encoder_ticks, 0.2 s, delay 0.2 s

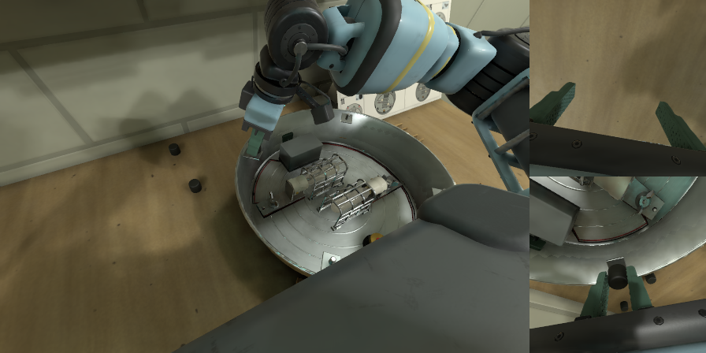R joints 119 46 -78 116 -90 87 23, 486 -155 118, 17 20 -96, -73 68 1, 25. L joints 42 100 3 128 108 -96 38, 342 412 149, 0 -1 -100, 0 -100 1, 110. Torso joints 380. Base. Head -26 52. Camera 192 -33 415, 56 -27 -78, -43 -90 0
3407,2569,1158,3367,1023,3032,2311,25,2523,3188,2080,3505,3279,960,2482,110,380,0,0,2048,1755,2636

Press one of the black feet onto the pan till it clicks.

3403,2569,1156,3368,1019,3031,2312,0,2523,3189,2080,3505,3279,960,2482,110,380,0,0,2048,1756,2636
